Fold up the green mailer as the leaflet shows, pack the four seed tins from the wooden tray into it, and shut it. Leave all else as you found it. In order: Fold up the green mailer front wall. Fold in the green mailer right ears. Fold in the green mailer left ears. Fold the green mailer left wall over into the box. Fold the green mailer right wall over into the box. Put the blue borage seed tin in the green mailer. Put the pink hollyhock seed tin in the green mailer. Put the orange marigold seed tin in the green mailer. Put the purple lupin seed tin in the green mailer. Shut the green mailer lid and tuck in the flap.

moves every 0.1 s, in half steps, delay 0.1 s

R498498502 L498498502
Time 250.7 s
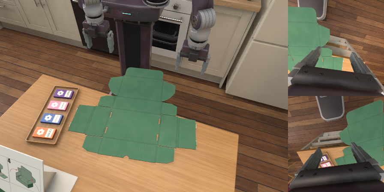C551 R455638428500600499595500470094e443524467 L551644399500600501596500471094e537528435

R498492502 L498492502
R498478502e500482500 L498478502e500482500
R498464502e500464500 L498462502e500464500
R498456502e500458500 L498454502e500458500
R499458504e500460500 L498458502e500460500
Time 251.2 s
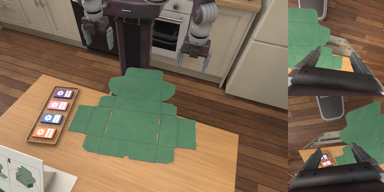C551 R455632428500600499595500470094e442520467 L551638399500600501596500471094e537524436

R498468502e501466496 L498466502e501466496
R498486502
hold
R498498502
hold
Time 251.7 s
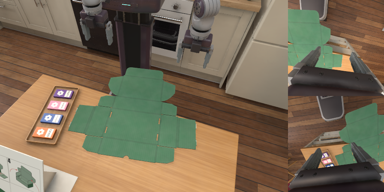C551 R455627428500600500595500470094e442513467 L551633399500600501596501471094e537517435

hold
hold
B503505499
B507514498
B512524498
B517533497
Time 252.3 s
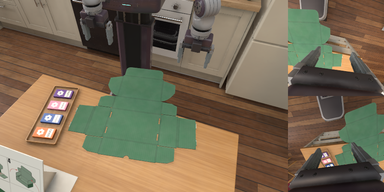C551 R456627426501600499595499470094e444513465 L552632398500600500596500471094e539517433

B522541496
B525548495
B528553494
B529556493
B531558493
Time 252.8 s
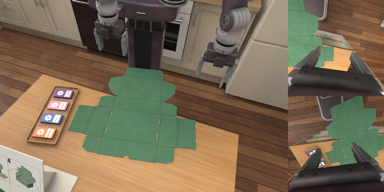C551 R476627405500600499595500468094e467513442 L572633374500600501595500469094e560517408

B531558494
B529556494
B527553494
B525548495
B522541496
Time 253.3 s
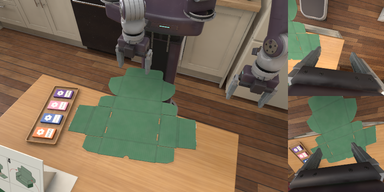C551 R496627382500600500594500466094e485513422 L591633350500600501594501467094e578517387

B517533496
B512524497
B508515499
hold
hold
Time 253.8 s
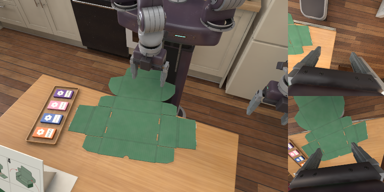C551 R508627369500600500594500465094e496513410 L602633335500600501594501466094e589517373

hold
hold
hold
R502500500500500500460 L452516513499518504460
R500498502500500500460 L400530530498538509460
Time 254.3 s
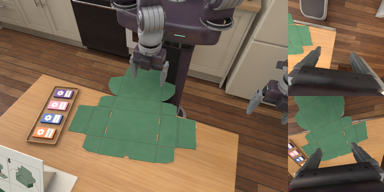C551 R507627370500600500594500465094e497513409 L602633336500600501594500466094e589517373

R495498505500500500460 L379534538498546509467
R495498505500500500485 L377534539498546509500
L379536538498546509500
R497502495498494500500 L381536538498546511500
R472526463496468501500 L381536536498546511500
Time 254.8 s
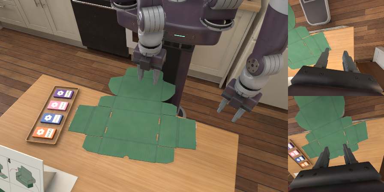C551 R507627370500600500594500465044e497513409 L572643344493600501573505432044e575520370

R444552432494438501500 L379534536496544511500
R431562417492424502500 L379534536496544511500
R428564415492422502500 L379534536496546511500
R428564415491420504500 L379534538496546511500
R430562415489420506500 L380532540497546513500
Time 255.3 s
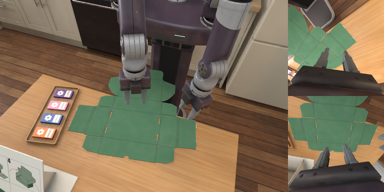C551 R494640352500600496598501518044e490526395 L540653353487599503538508408044e555530372

R430562415490422508500 L382532540497546513500
R430562415492422510500 L381532538496544511500
R430564413492422512500 L381534538496544511500
R430564415490424512500 L382536540497546513500
R433568418490426512500 L385540537495544513500
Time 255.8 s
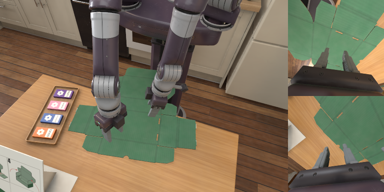C551 R475657328499599489560509579044e479550382 L508663363480598507497506400044e536542379

R441572427490434510500 L399546534495540513500
R461580453493458508500 L434562525496526511500
R483580479495480505500 L470572513496512509500
R497558495 L491556504
R500534500 L500534502
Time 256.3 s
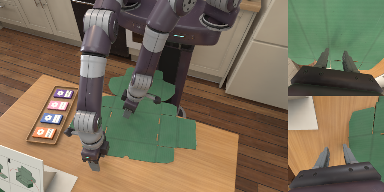C551 R462678313498599485516516598044e472581378 L487679370475596510468501405044e525561384

R500520502 L502520502
R500516502 L500514502
L500514502
hold
hold
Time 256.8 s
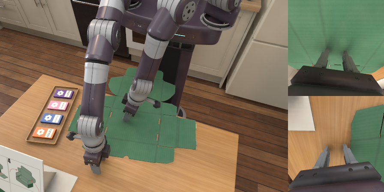C551 R462683313497599483515517597044e472588379 L487684370473596509468500405044e525566384

R503506505
R504502511 L502514502
R505500513
R503500516
Le500512498
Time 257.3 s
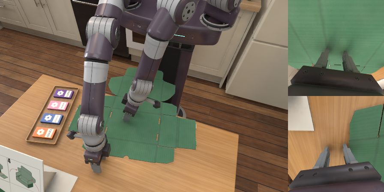C551 R462683314497598483515517597043e472585378 L487684370473596509468500405044e525566384

hold
hold
hold
R501500512
R500500520
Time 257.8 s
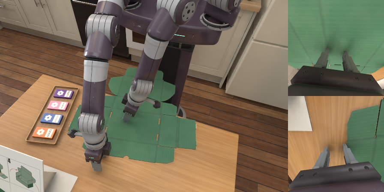C551 R462683315498599483515517597043e472583378 L487684370473596509468500405044e525565383

R501498516
R501496512
R501490512
R501482514
R501472516
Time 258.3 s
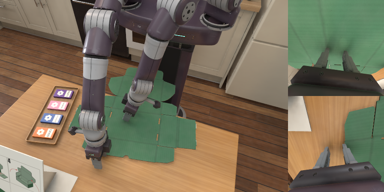C551 R463681317497598481515519597041e472578378 L487684370473596510468501405044e525565384

R503466522508498500500
R504462530512498499500 L502514500
R506462536514500497500
R506468540516500497500
R505478544516500499500
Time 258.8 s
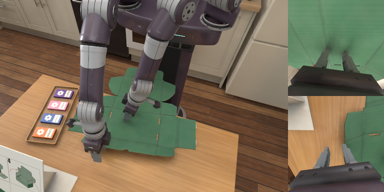C551 R463672320498599485515515598041e472567379 L487684370473596510467501405044e525565384

R506490546518500498500
R506500548518498496500
R507508552
R508516556508500498500
R508522558
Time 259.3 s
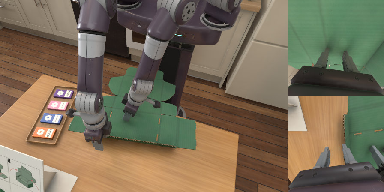C551 R465667329500600495515505599042e472560380 L487684370473596510467500405044e525565383

R506514548
R505516544
R505522540
R504532538
R506538536
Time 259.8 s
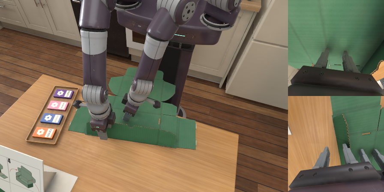C551 R466672342500600497515503599043e472557382 L487684370473596510467500405044e525565383

R503530524
hold
R500506510
R500484502
R497454486
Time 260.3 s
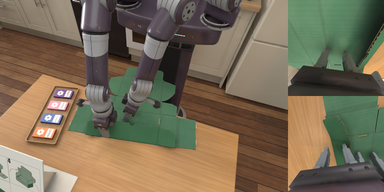C551 R467675345500600497515503599041e472558382 L487684370473596510467501405044e525565383

R495432468
R495444460
R496476464
R497508478
R499528494
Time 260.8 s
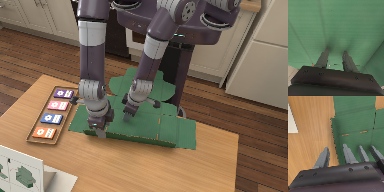C551 R466664338500600497515503599044e473552382 L487684370473596510467500405044e525565383

R501536514502500502500
R504534530504500501500
R505522523504500499500
R503510512
hold
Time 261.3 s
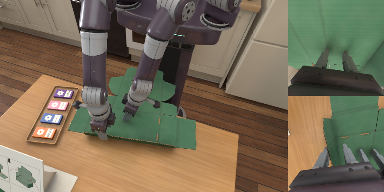C551 R466672342500600500515500599044e472558381 L487684370473596510467500405044e525565383

hold
hold
R502500500500500500460
R502498498500500500460 L506506499498500498500
R500500500500500500472 L525468491497498486500
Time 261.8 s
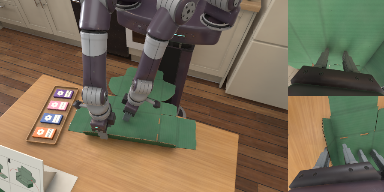C551 R466672342500600500515500599028e472558381 L487684370473596510467500405044e525565383

L544424484495498475500
L550412483488498474500
L552428487487498476500
L552438485487498478500
R502498502500500500500 L567458469490496484500
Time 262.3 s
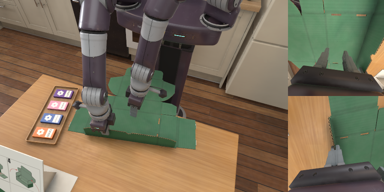C551 R466672342500600500515500599002e472558381 L498666365492600501469499405044e522541381

R502494502 L586482451494492491500
R505494503500502500500 L598496440497490497500
R510496508500506500500 L601498437496490499500
R515498513500510500500 L596498440490492502500
R517498515498512500500 L586498445483492506500
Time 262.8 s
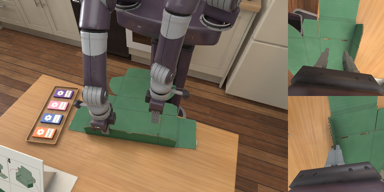C551 R467671342500600501517499598002e473557381 L518662352497600497476496403044e533538372

R519498514498512500500 L577496449477492507500
R518498517500512500500 L570496454477496507500
R516498515500510500500 L568496457476498503500
R513500514500508500500 L565498459476498503500
R510500508500506500500 L552498468480498500500
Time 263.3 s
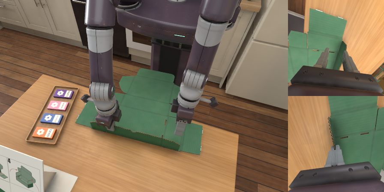C551 R472671347500600500529500596002e476554382 L540662338490597476481475405044e552538366

R505498505500504500500 L536498478484498499500
R503498505500504500500 L529498483485500499500
R504500507500504500500 L529496483485500499500
R506500507500504500500 L531498483485500497500
R505498505 L531498483487500497500
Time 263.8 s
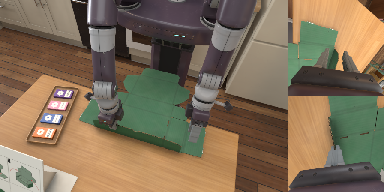C551 R473671347500600500532500595002e477554382 L549662332490593464482463409044e557540365

R503498505500502500500 L533498481485500497500
R503500505500504500500 L556498463470504492500
R503500505 L584498445452508484500
L592498441439514474500
L579498450435518465500
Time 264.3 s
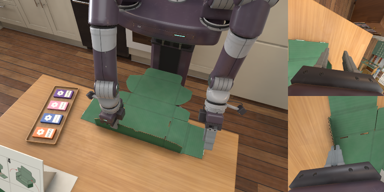C551 R475671349500600500535500594002e478553382 L565662321495578438473439425044e570550362

R500498502 L547496473455512473500
L515496495481504488500
Le500508555
hold
hold
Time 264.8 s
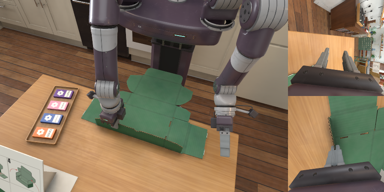C551 R475671349501600500535499594002e478553382 L573662316500560420458428445044e573558361

L500498502
hold
hold
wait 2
R499498504 L499496504
hold
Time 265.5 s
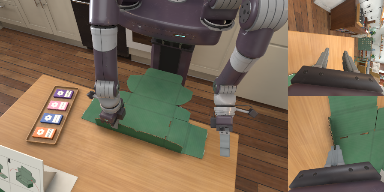C551 R475671349501600500535499594002e478553382 L573662316500560420458427445044e573558361

hold
R498498502
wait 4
R498498502498500500540 L498508549495522513497
R498498502498500500540 L496520597488544529500
R503490503500500502528 L495522620484552540500
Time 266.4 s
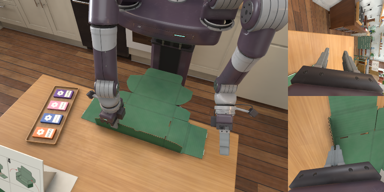C551 R474671349501600500535500594016e478553383 L573663320493559420457426449044e578559362

R502478502 L496518624483552543500
R500452500 L496516624482554541500
R491434508500500498500 L494518626484554540500
R460444533499500494500 L491522627486554538500
R427464559498500492500 L482530625485552536500
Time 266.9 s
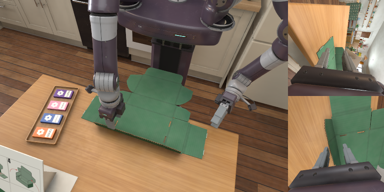C551 R474662349500600500535500594044e477545385 L572668351438534429472406480041e620581383

R411474570498502492500 L467546613487548534500
R409474573498500490500 L454558598490544529500
R409476573498500490500 L445560569492534522500
R409476573498500492500 L441554539495524515500
R411476572498500492500 L439534509497514507500
